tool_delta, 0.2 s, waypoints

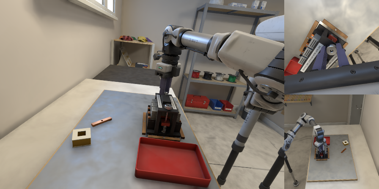R 118 213 582, 0 100 0, 68 0 73, 24. Base. Camera 364, 4 38 93, 99 -10 0

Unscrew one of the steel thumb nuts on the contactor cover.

R499500500500500442488 B500500500
